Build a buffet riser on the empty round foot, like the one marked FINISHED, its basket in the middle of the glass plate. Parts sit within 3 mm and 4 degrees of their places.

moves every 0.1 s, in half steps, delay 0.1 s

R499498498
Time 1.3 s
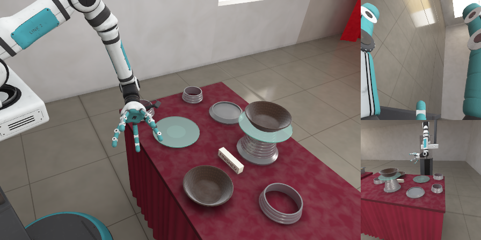C539 R466672437523529407410469468158t500410647i586472647m553573647r447573647l414472647e424558472

Rt500498499i502499499m501502499r499502499l498499499
Rt500490495i510497495m506508495r494508495l490497495
Rt500481488i519494489m512516489r488516489l481494489
Rt500477483i523493484m514519484r486519484l477493484
Rt500482485i518494486m511515486r489515486l482494486
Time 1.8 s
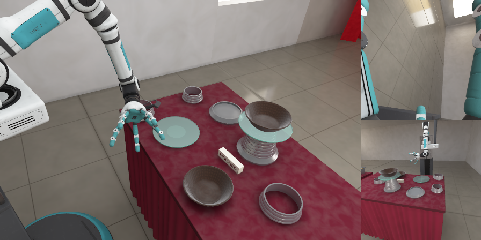C539 R466672437523529407410469468158t500392635i602467637m563587637r437587637l398467637e424558472

Rt500491491
Rt500497497
hold
Rt500500499i499500500m499500500r501500500l501500500
R507496497508506498500t500504503i496502503m497496503r503496503l504502503
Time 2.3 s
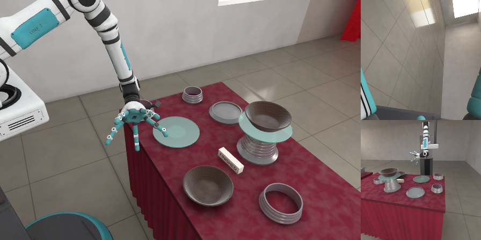C539 R466672437523529407410469468158t500383627i612463629m568593630r432593630l388463629e424558472

R518494496522514496500t500507506i493503505m495494505r505494505l507503505
R527490496531518495500t500510508i491503506m495492506r505492506l509503506
R530488497532518492500t500511509i489503507m494491507r506491507l511503507
R531486496532518492500t500511508i490503507m494492507r506492507l510503507
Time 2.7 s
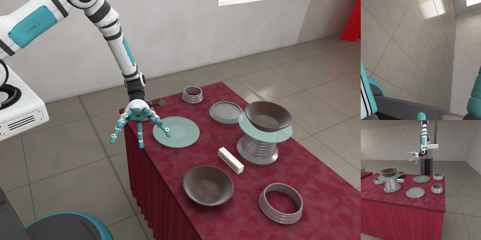C539 R471671437515544411406477473158t500392634i603467635m563586636r437586636l397467635e424551465

R532486498532518492500t500510508i491503507l509503507
R534486497532518492500t500508506i495502504m497496504r503496504l505502504
R537484498531518490500t500503502i494502504m497495503r503495503l506502504
R539480498530516488500t500499499i497501501m499498501r501498501l503501501
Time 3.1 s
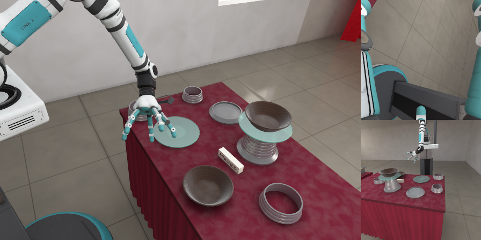C539 R478669437507563423402489483158t500404644i594470642m558580642r442580642l406470642e424544456

R540480497532516488500t500507502i486504506m492489505r508489505l514504506
R542478496532516488500t500501500i498500501m499499501r501499501l502500501
R543476493531514486500t500501500i497501501m498497501r502497501l503501501
R542474491530514484500t500498500i504499498m502503498r498503498l496499498
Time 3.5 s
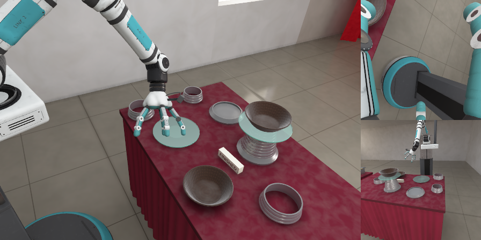C539 R487665437505579439400501494158t500406644i586472646m553574645r446574645l414472646e423538448

R541470490529514482500i503499499l497499499
R543468489529514482500m502503499r498503499
R542468487529514482500
R541466483528514480500
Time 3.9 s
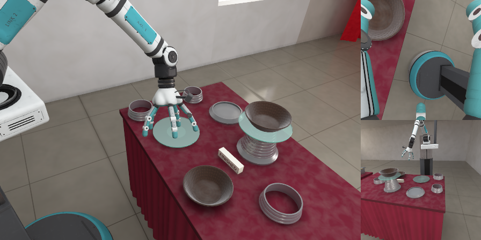C539 R498658435511591460402516508158t500405644i590471644m556577644r444577644l410471644e420532439

R538462482528514480500
R535462480527514478500
R534462478527514477500
R530460475527514477500
